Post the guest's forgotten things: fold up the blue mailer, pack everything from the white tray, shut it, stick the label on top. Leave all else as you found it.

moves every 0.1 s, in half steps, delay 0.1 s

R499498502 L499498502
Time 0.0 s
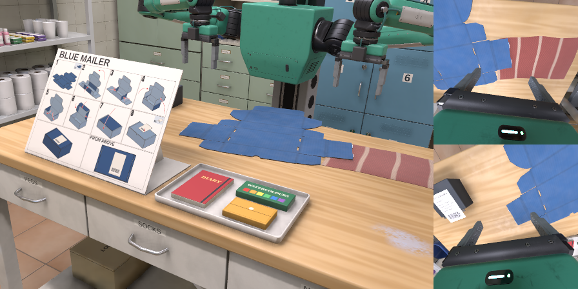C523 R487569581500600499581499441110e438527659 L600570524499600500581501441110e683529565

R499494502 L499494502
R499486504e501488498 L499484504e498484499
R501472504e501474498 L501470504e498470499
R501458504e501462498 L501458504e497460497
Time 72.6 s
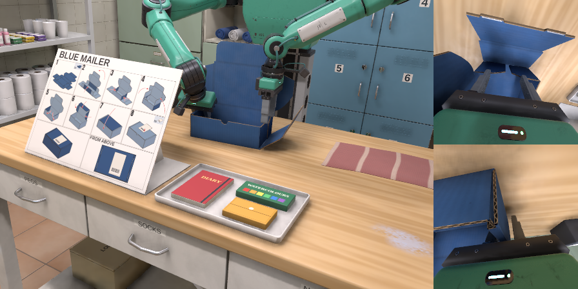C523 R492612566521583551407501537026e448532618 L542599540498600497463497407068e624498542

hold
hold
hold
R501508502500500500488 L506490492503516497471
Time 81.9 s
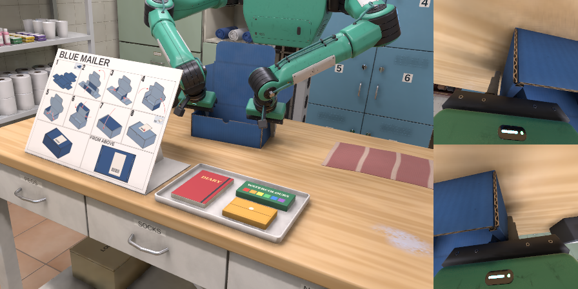C523 R493612566521582553407500537009e450532617 L544613547518585549406499535026e615528543

L502478506e490494501
Le490494501
hold
hold
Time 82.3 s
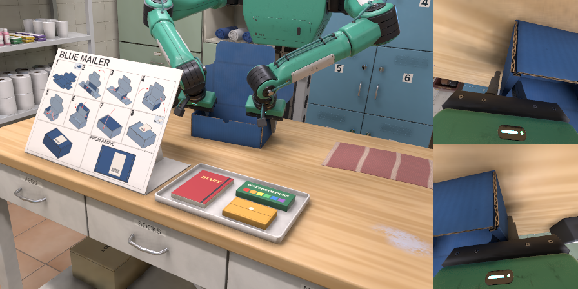C523 R493612566521582553407500537009e449532617 L544610547520582553406500535026e614527543

hold
hold
L502500501
hold
L502500499
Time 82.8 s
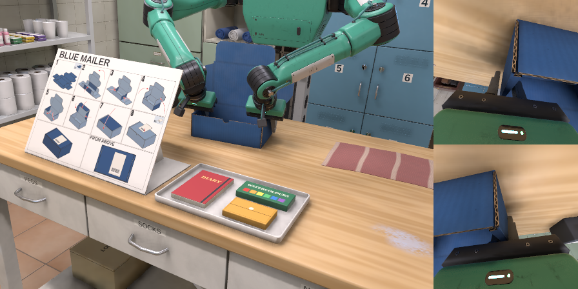C523 R493612566521582553407500537009e449532617 L545610548520582554407500535026e614527543

hold
hold
R502510508502500499517 L496466486496500501500
R502498508500498500500 L490432470488496503540
R497460497498498501500 L483418453482478501540e511444493
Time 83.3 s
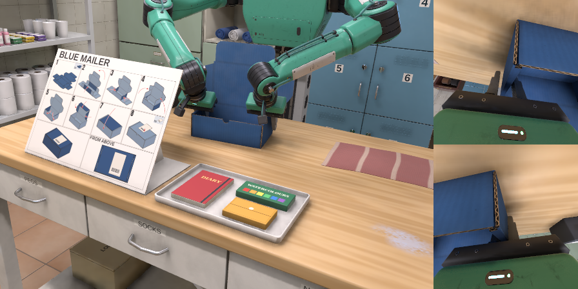C523 R493612567521582553407500536021e449532617 L544606545520583552406500535026e615525543

R490416480493500504514 L483424446476458496540e511438495
R481396474488510509500 L487444445473442491522
R471402477483524515500 L488466447473436491500
R462418492484536519500 L488480449475432490500
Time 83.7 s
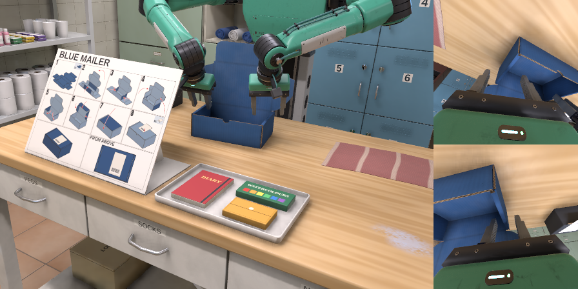C523 R490596562519586547409498541040e446522618 L540592534508591541400507502070e619512541

R458434505485546523500 L488484449476432488500e502472501
R458444513486550525500 L488484449476432488500e492466502
R457448518488552524500 L490484449476432488500e493468504
R457450518488552524500 L492484448475432490500e488470503
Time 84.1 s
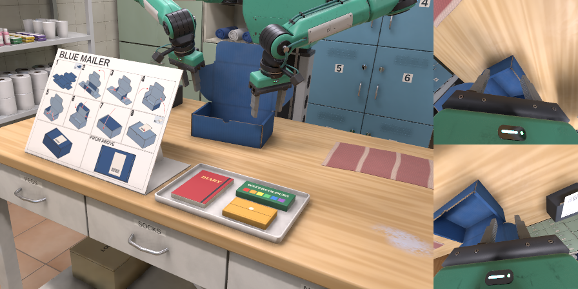C523 R481582563517594531428490569040e436511628 L538588522498597525413511452070e621506541

R459452515488552524500 L495484450475432490500e482472503
R461452515487550522500 L495484452477434490500e476474504
R461454517489546522500 L498486453478438489500e471476506
R471466514492534517500 L497488466483454492500e472484505
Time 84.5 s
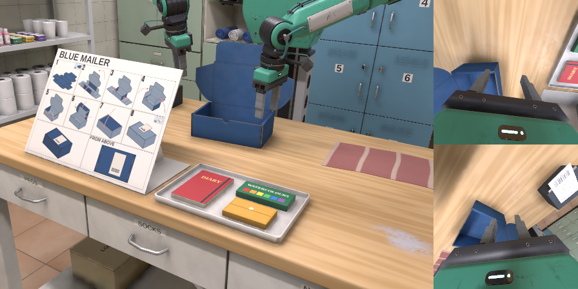C523 R472571567510598517461488591040e429501639 L536585511498600507447505415070e619498542

R482478509494522510500 L498490478488470495500e480494503
R493490504497510505500 L502496491495486497500e486500502
hold
L502500501
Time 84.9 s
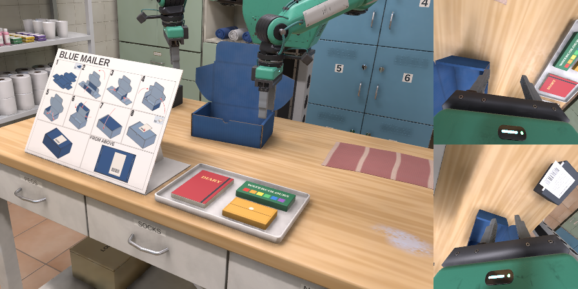C523 R468568568505599513476489596040e426497644 L536584507500600500464500407070e615495543

hold
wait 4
R502498501 L503498503
L503496503
hold
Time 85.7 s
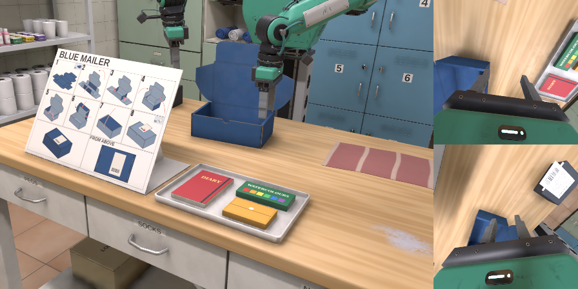C523 R468568568505599513475489596040e426497644 L536584507500600500464500407070e615495543

hold
R502498501
hold
L504500501
L506500500 B500500499
L509498502500498500500 B500500497
L511498501 B500500496
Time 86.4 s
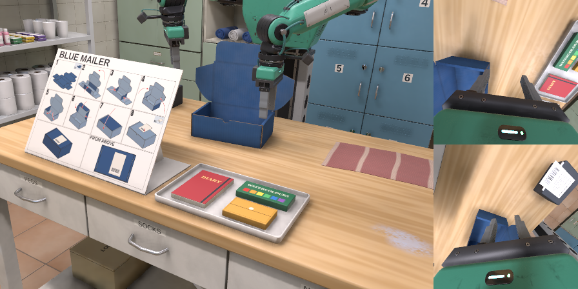C523 R468568568505599513475489596040e426497644 L536584507500600500464500407070e616495543

L513498501498498501500 B501501495
L516498500498498501500 B501501494
L520498498500496500500 B501501492
L523498500 B501501491
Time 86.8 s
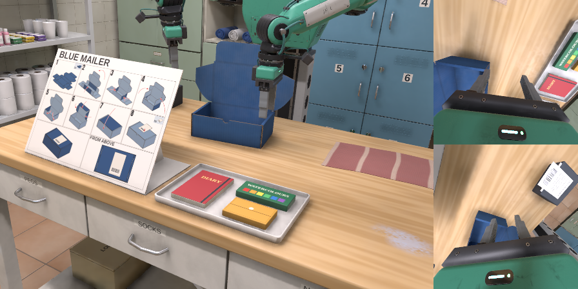C523 R467568569505599513477489597040e426497646 L536583507500600500464500407070e616494542

L523498501500496500500 B501501490
L525498501500496500500 B501501490
L529498499500496500500 B501501489
L531498498500494500500e519494500 B501501487
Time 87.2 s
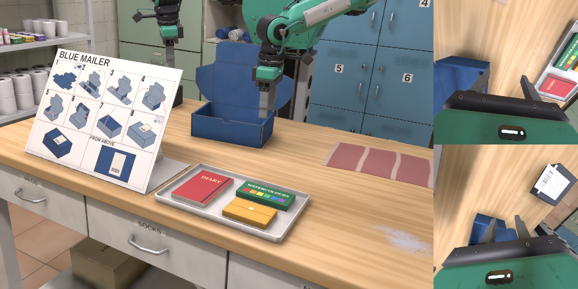C523 R464568572506599513480489597040e425497650 L536584507500600500464500407070e616494540

L533498498500494500500 B501501486
L534498499500494500500 B502502485
L537498497500494500500 B502502485
L541498496500494500500 B502502484
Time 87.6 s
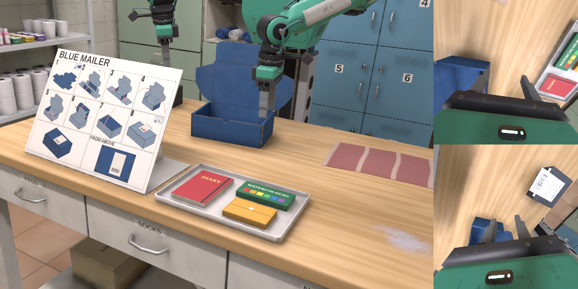C523 R460568576506599512483489598040e424497655 L536583507500600500464500407070e617492538

L542498499500494500500 B501502483
L542498498500492500500 B502502482
L545498499500492500500e530496501 B502502481
L547498498500492500500e533494501 B502502480
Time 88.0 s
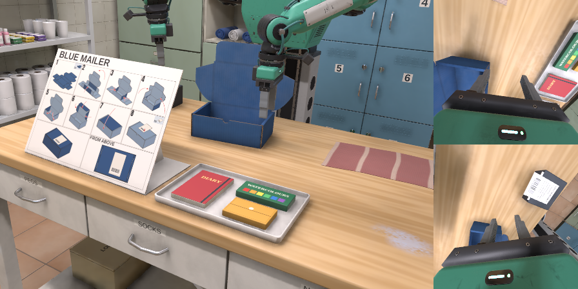C523 R455568581507599512488489599040e423497662 L536584507500600500464500407070e618492534

L549498496500492500500e536494502 B502502479
L551498496500492500500 B502502479
L552498497500492500500 B502502478
L553498498500492500500 B502502478
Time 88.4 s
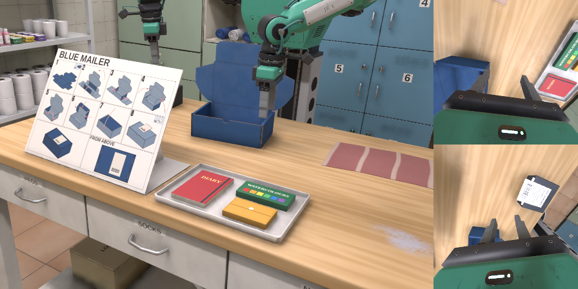C523 R449568587507599512495489599040e423497670 L536584507500600500464500407070e618490531

L555496497500490500500 B502503477
L554498496500490500500 B502503477
L558498497500490500500e540496503 B503503476
L556498497500490500500 B503502476
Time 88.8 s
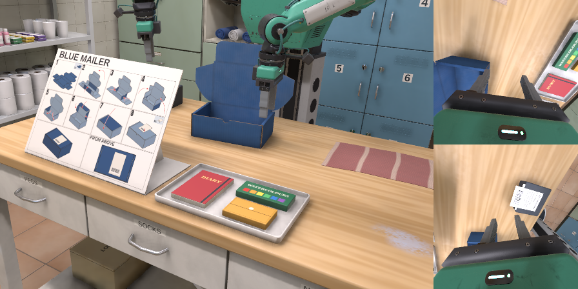C523 R444568595508599511501489599040e423497679 L536583507500600500464500407070e619490527

L556498496500490500500 B503502475
L557498497499492498500 B502502475
L560496496499490498500 B502503475
L561498497500490500500 B503503475
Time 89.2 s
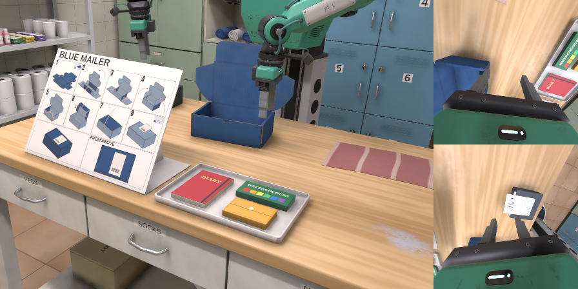C523 R438568603509599511509489599040e424497689 L535584507500600500464500407070e619489523

L561498496500490500500e546500506 B503503475
L559498496502490499500 B503503474
L559498498502490499500 B502503474
L560498498500490500500 B503502474
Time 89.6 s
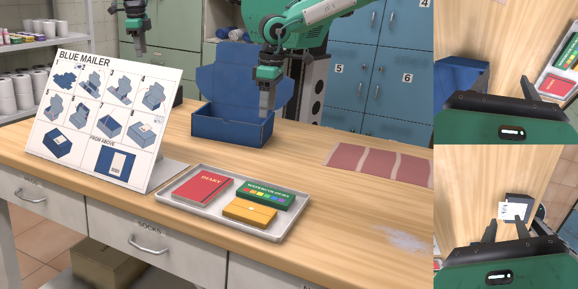C523 R433568612510599510516489598040e425497699 L536584507500600500464500407070e620489519

L561498496500490500500 B503502474
L558496497500490500500 B503503475
L558498496499490499500e552508510 B502503475
L561498498500490500500e552508512 B502503475
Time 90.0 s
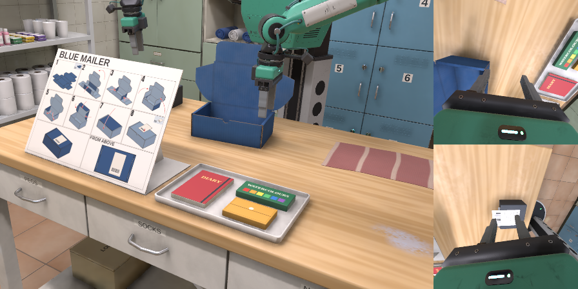C523 R429568622511599509523489597040e427497709 L535583507500600500464500407070e621492516

L558496496500490500500 B502503475
L557496497500490500500 B503503475
L555498497499490499500 B503502476
L555500496499490499500 B502502476
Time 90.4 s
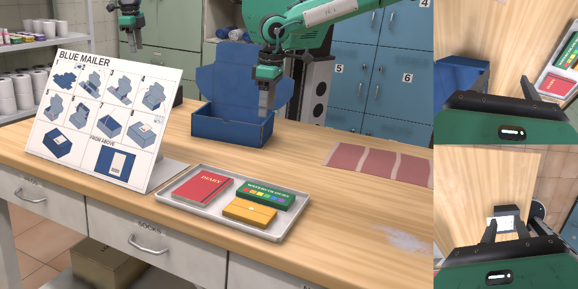C523 R426567632511599508531489595040e430497718 L535583507499600500464500407070e623495514

L556498497500492500500 B502502476
L554496499500492500500 B502503477
L551496498500490500500 B503502478
L549498496500490500500 B502502479
